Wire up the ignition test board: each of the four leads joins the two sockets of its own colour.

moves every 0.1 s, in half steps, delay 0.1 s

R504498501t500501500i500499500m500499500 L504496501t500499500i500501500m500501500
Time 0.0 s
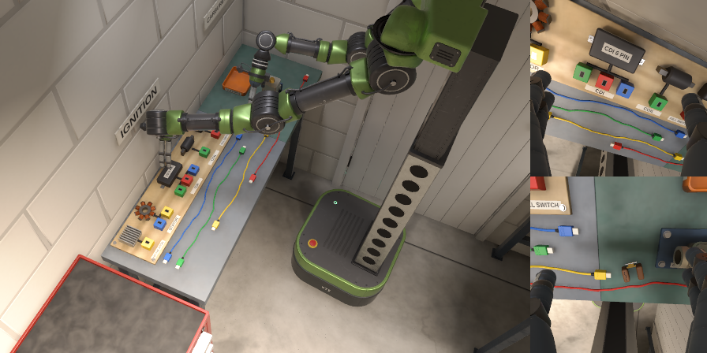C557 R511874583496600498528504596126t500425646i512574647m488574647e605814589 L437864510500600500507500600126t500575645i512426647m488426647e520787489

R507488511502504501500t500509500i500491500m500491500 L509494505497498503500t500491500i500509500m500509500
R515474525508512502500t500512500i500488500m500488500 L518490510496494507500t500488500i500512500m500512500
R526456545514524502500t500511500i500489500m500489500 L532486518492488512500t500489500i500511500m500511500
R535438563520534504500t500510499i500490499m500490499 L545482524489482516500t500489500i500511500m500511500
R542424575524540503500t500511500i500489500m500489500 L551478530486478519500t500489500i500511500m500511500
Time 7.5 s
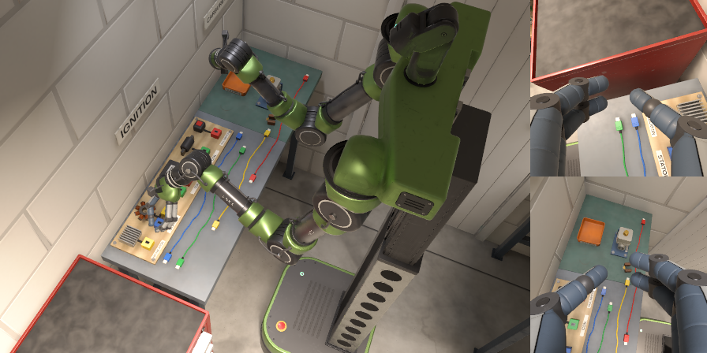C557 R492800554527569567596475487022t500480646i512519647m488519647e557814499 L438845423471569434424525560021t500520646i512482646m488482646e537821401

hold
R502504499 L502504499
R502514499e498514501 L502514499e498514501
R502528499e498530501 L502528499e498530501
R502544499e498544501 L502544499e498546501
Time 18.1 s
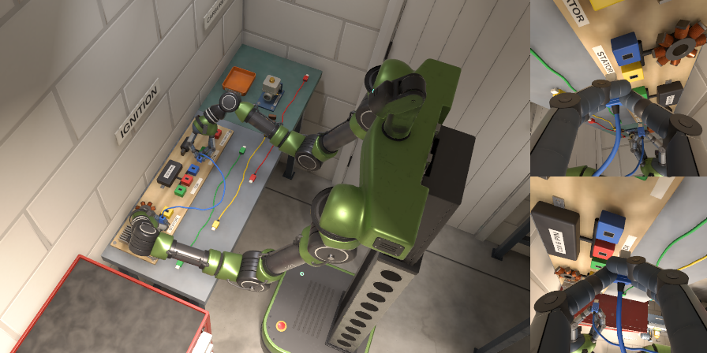C557 R460886517481581444598520496000t500490643i512497641m488518647e564860507 L431886449526581552428481566000t500509643i512503642m488481647e515859394

R474532509481502509500 L476534510521498492500
R488518507490502505500t500510496
hold
hold
hold
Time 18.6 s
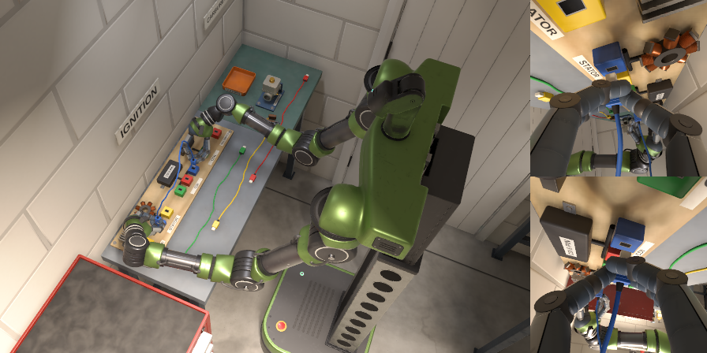C557 R455891518477573436597524493001t500489644i512497641m488517647e561858510 L427891451529573562426476563000t500509643i512503642m488481647e510856393

R502500499
hold
hold
R502500499
R502500499
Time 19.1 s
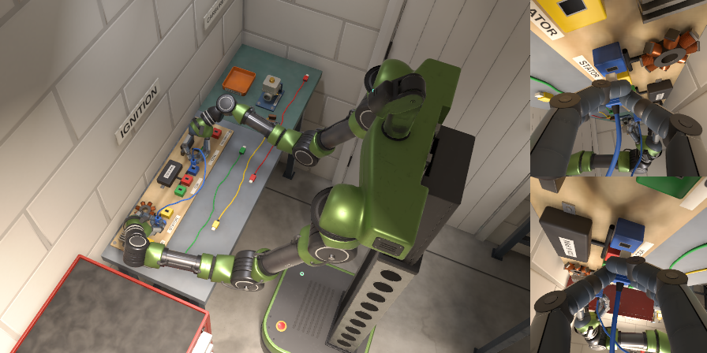C557 R456891518477573436597524493001t500489644i512497641m488517647e561858510 L427891451529573562426476563000t500509643i512503642m488481647e510856393

hold
hold
hold
hold
hold
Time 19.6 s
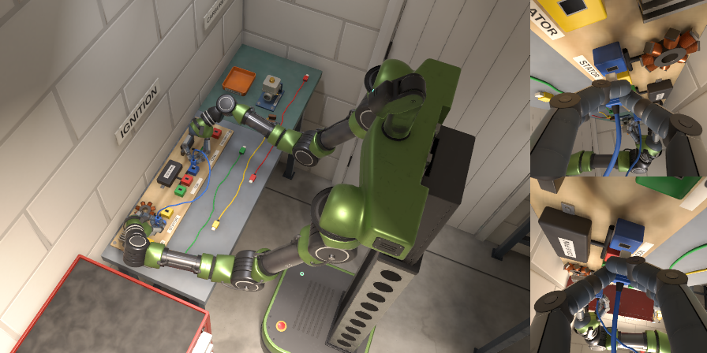C557 R456891518477573436597524493001t500489644i512497641m488517647e561858510 L427891451529573562426476563000t500509643i512503642m488481647e510856393

R499504502500498500500 L498504501499504496500
R499508504498496499500 L493510502498508493500
R498512501 L494512505
R497512495 L500510508
R497508489 L507508511498502499500
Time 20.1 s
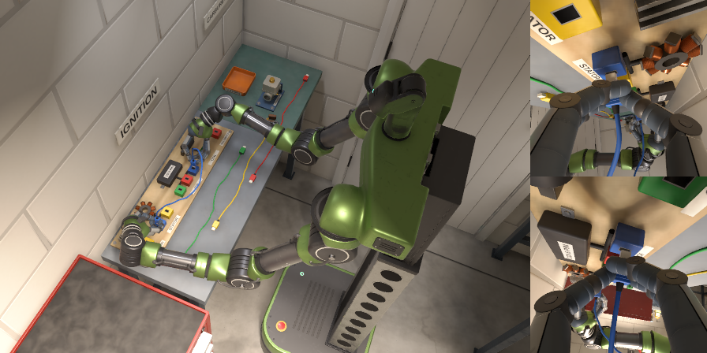C557 R455893519479573435597523494001t500489644i512497641m488517647e560858511 L426892452533573560427479566000t500509643i512503642m488481647e507854393

R498508485 L511508512
R502508488 L510508509
R502508494 L505508506
R501510498 L504510501
R501512498 L502514501t500486494i500506497m500523490
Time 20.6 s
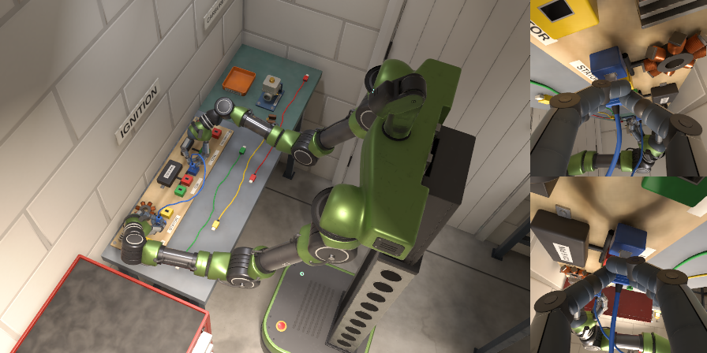C557 R455894517479573435597523494001t500489644i512497641m488517646e560858510 L427894453534573559428479566000t500509643i512503642m488481647e507854394

R500510500t500513494i500497498m500478490 Lt500483492i500509496m500526488
R502508501t500517492i500494497m500476489 Lt500479489i500511494m500529486
Rt500521490i500492496m500473487 L504510501t500476486i500513492m500531484
Rt500524487i500490494m500470485 Lt500473483i500514490m500533482
Rt500527485i500488493m500468483 Lt500472482i500515489m500535481
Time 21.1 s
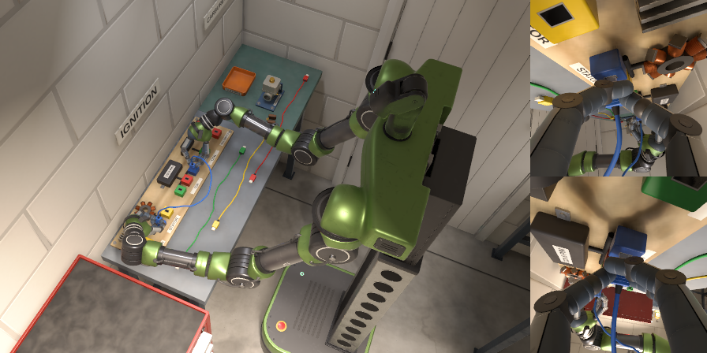C557 R455895517478572435597524494000t500489644i512495641m488516646e559858511 L427895453534573560428479566000t500509643i512506641m488482646e506854394

Rt500530482i500486491m500465481 Lt500473483i500514490
Rt500529482i500487491m500465480 Lt500473484
hold
hold
hold
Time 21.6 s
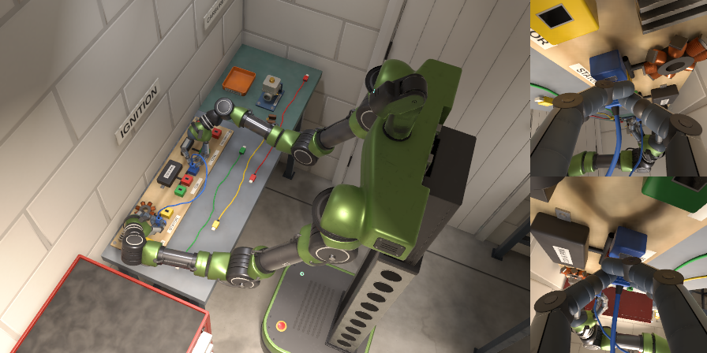C557 R455895517478572434597524494000t500490643i512493640m488517646e559858511 L427895453534573560428479566000t500508642i512506640m488482646e507854394

hold
R501510496
R500512494
R499512496
hold
R501510502
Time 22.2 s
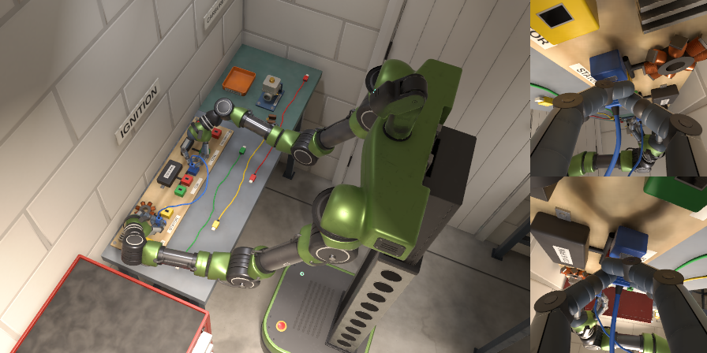C557 R454895516478572434597524494000t500490643i512493640m488516646e559857511 L427895453534573560428479566000t500508642i512506640m488482646e507854394

R503510503
R506510502
R507508498502500501500
R506508495
R504508493
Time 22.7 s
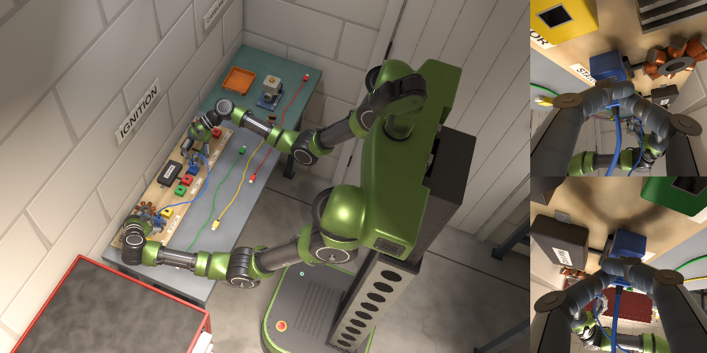C557 R455896517478572435597524494000t500490643i512493640m488516646e559857511 L427895453534573560428479566000t500508642i512506640m488482646e506854394

R502508494
R501508496 Lt500474485m500536480
hold
hold
hold
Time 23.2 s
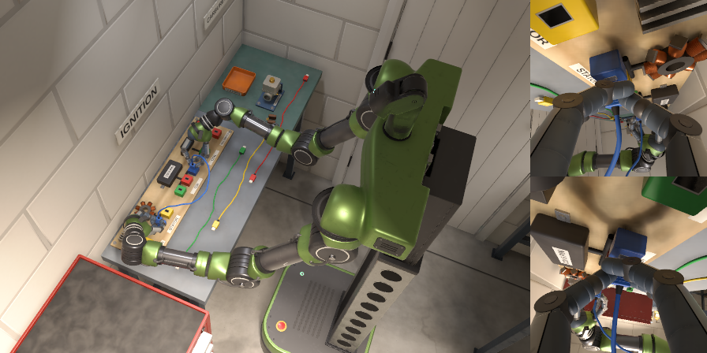C557 R455896517478573435597524494000t500490643i512493640m488517646e560858510 L427895453534573560428479566000t500508643i512506640m488482646e507854394

hold
Rt500527484i500489492m500467481 Lt500475486i500513491m500534482
R502502499t500514494i500494497m500482493 L502502501t500488494i500506496m500518493
R502498499500500500500t500499500i500501500m500499500 L502500501500502500500t500501500i500499500m500500501
Rt500498500i500502500m500501500 Lt500502500i500498500m500499500
Rt500497500i500503500m500502500 Lt500502500i500498500m500497500
Rt500497500i500504500m500503500 Lt500503500i500497500m500497499
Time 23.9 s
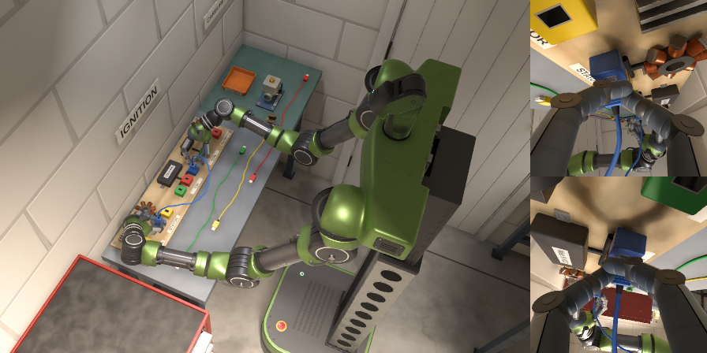C557 R455896517478573435597524494002t500488644i512495640m488519646e560858510 L427895453534573559428479567002t500511643i512504641m488479647e506854394

R502496499502500501500t500494501i500514503m500505500 L504496499498500501500t500506501i500487503m500495500
R503486497514502496500t500494501i500520505m500506500 L506488500489496507500t500507502i500481505m500495500
R504476495526506491500t500495501i500519505m500503500 L509478498479490515500t500507502i500481505m500498500
R505466491533510487500t500497501i500514504m500499500 L513470500471488520500i500486503m500502500
R505464491535512488500t500498501m500496500 L513468500470486522500t500503501m500505500
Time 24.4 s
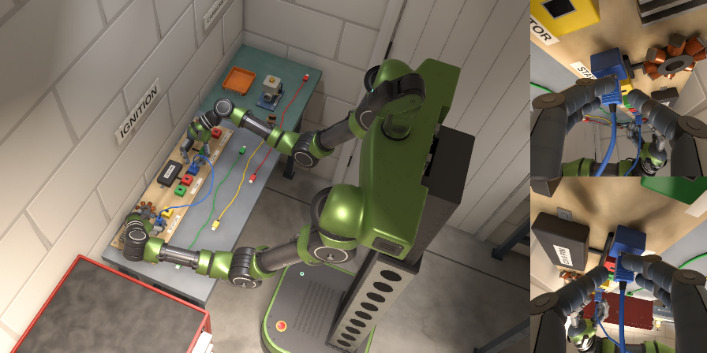C557 R455894516480578441598521495021t500481645i512514645m488524647e560858509 L428893453529578555427481566021t500518645i512486645m488474647e509855395

R504472495526510491500i500504501m500496500 L510474501478490516500m500505500
hold
Lt500501500
Ri500501500
hold
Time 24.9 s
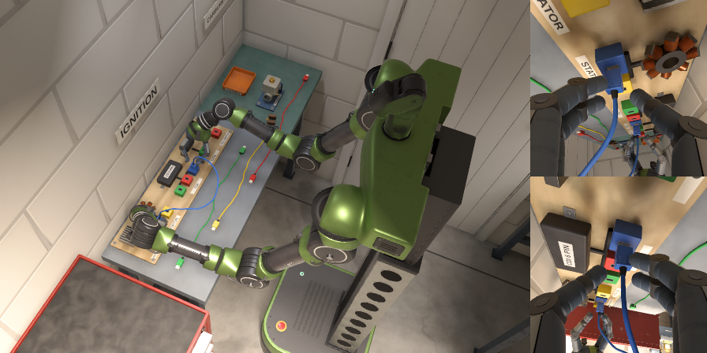C557 R455890516481586453598517492023t500479646i512519646m488520646e561860506 L429890453520586547425482564023t500521645i512481646m488480647e514858396

hold
Li500499500
hold
R504498499
hold
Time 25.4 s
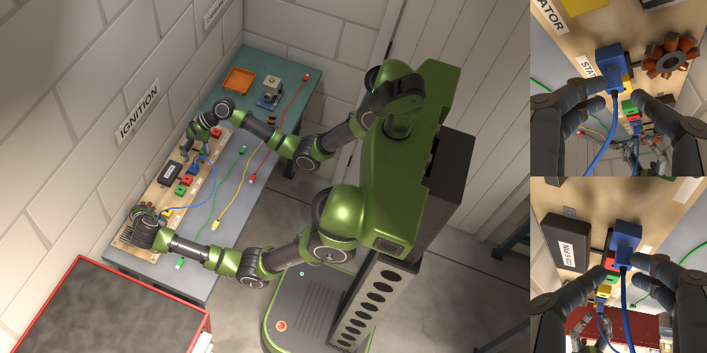C557 R455890516481586453598518492024t500479646i512520646m488520646e561860506 L429890453520586547425482564024t500521645i512480646m488480647e514858396

hold
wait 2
R502498501
Rt500505500i500496500m500495500 L502500499t500496500i500504500m500505500
R502500499502502499500 L504502499498498499500
R502502499t500505500i500496500m500495500 Lt500496500i500504500m500505500
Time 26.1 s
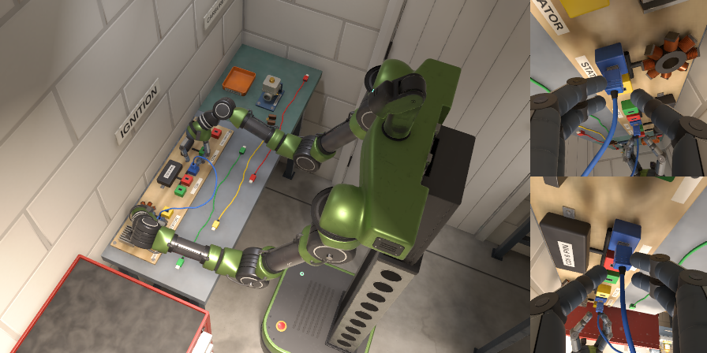C557 R455890516481586453598517492022t500480646i512519646m488520646e561860506 L429890453520586547425482564023t500520645i512480646m488480647e514858396

Rt500505500i500495500m500495500 Lt500496500i500504500m500505500
Rt500505500m500495500 Lt500496500i500504500m500505500
Ri500496500m500495500 Lt500496500i500504500m500505500
Rt500501500i500498500m500499500 Lt500496500i500504500m500504500
Rt500509497i500493498m500493498 Lt500500501i500499500m500501500
